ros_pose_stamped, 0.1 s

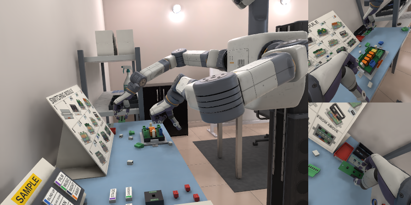R 608 -366 65, 0 0 -100, 100 0 0, 17, tips 15 25 124, 15 70 125, 6 44 67, -10 40 59, -21 40 54. L 433 -56 84, -6 -26 -96, -86 50 -8, 49, tips 7 29 113, 20 -34 76, 7 -36 79, -10 -33 67, -20 -34 60. Base. Camera 560 860 351, -11 -98 -18, -99 12 -6
right_pose: {position: {x: 0.6084, y: -0.3662, z: 0.0646}, orientation: {x: 0.708, y: 0.707, z: -0.001, w: 0.001}}
right_gripper: {position: 0.0173}
right_thumb: {thumb_x: 0.0150, thumb_y: 0.0245, thumb_z: 0.1243}
right_index: {index_x: 0.0146, index_y: 0.0700, index_z: 0.1253}
right_middle: {middle_x: 0.0063, middle_y: 0.0438, middle_z: 0.0668}
right_ring: {ring_x: -0.0097, ring_y: 0.0400, ring_z: 0.0595}
right_little: {little_x: -0.0212, little_y: 0.0397, little_z: 0.0543}
left_pose: {position: {x: 0.4329, y: -0.0557, z: 0.0842}, orientation: {x: 0.488, y: -0.862, z: 0.099, w: 0.093}}
left_gripper: {position: 0.0492}
left_thumb: {thumb_x: 0.0066, thumb_y: 0.0295, thumb_z: 0.1132}
left_index: {index_x: 0.0196, index_y: -0.0335, index_z: 0.0758}
left_middle: {middle_x: 0.0074, middle_y: -0.0359, middle_z: 0.0789}
left_ring: {ring_x: -0.0100, ring_y: -0.0325, ring_z: 0.0667}
left_little: {little_x: -0.0201, little_y: -0.0342, little_z: 0.0599}
base: {forward: 0.0000, left: 0.0000, turn_left: 0.000}

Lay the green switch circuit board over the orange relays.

right_pose: {position: {x: 0.5844, y: -0.3271, z: 0.0893}, orientation: {x: 0.707, y: 0.707, z: -0.001, w: 0.000}}
right_gripper: {position: 0.0028}
right_thumb: {thumb_x: 0.0161, thumb_y: 0.0409, thumb_z: 0.1203}
right_index: {index_x: 0.0170, index_y: 0.0536, index_z: 0.1212}
right_middle: {middle_x: 0.0063, middle_y: 0.0438, middle_z: 0.0648}
right_ring: {ring_x: -0.0097, ring_y: 0.0411, ring_z: 0.0574}
right_little: {little_x: -0.0211, little_y: 0.0407, little_z: 0.0530}
left_pose: {position: {x: 0.4329, y: -0.0557, z: 0.0841}, orientation: {x: 0.488, y: -0.862, z: 0.099, w: 0.093}}
left_gripper: {position: 0.0489}
left_thumb: {thumb_x: 0.0065, thumb_y: 0.0296, thumb_z: 0.1131}
left_middle: {middle_x: 0.0074, middle_y: -0.0358, middle_z: 0.0789}
left_ring: {ring_x: -0.0103, ring_y: -0.0325, ring_z: 0.0658}
left_little: {little_x: -0.0195, little_y: -0.0343, little_z: 0.0602}
